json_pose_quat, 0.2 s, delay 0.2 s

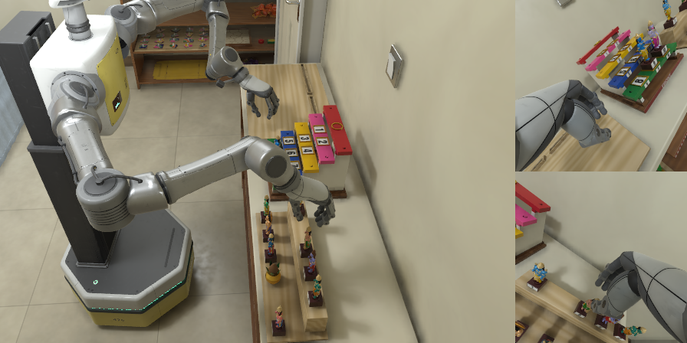R 716 -452 210, 1 1 -100, 99 11 1, 28, tips 15 28 134, 24 73 136, 6 72 135, -11 73 131. L 589 122 102, 20 -6 -98, -93 31 -21, 27, tips 15 -29 134, 25 -72 135, 6 -73 135, -11 -73 131. Base. Camera 605 -1189 1045, -2 73 -68, 100 4 1
{"right": {"position": [0.716, -0.452, 0.210], "rotation": [0.000, 0.669, 0.743, 0.005], "gripper": 0.028, "thumb": [0.015, 0.028, 0.134], "index": [0.024, 0.073, 0.136], "middle": [0.006, 0.072, 0.135], "ring": [-0.011, 0.073, 0.131]}, "left": {"position": [0.589, 0.122, 0.102], "rotation": [0.063, -0.581, 0.807, -0.085], "gripper": 0.027, "thumb": [0.015, -0.029, 0.134], "index": [0.025, -0.072, 0.135], "middle": [0.006, -0.073, 0.135], "ring": [-0.011, -0.073, 0.131]}, "base": [0.000, 0.000, 0.000]}

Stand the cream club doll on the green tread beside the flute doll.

{"right": {"position": [0.719, -0.468, 0.199], "rotation": [0.002, 0.669, 0.743, 0.002], "index": [0.024, 0.072, 0.136], "middle": [0.006, 0.072, 0.136]}, "left": {"position": [0.589, 0.123, 0.101], "thumb": [0.015, -0.028, 0.134], "index": [0.025, -0.072, 0.136], "middle": [0.006, -0.072, 0.136]}}
